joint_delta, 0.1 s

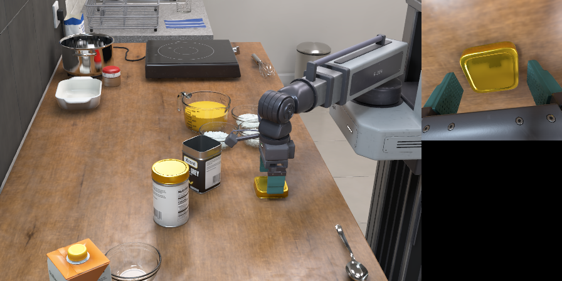R joints -42 37 37 0 -90 42, 402 316 35, 0 0 -100, 0 -100 0, 94. Torso joints 648. Camera 665 1523 738, -9 -89 -44, -100 9 2

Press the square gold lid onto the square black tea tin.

T480
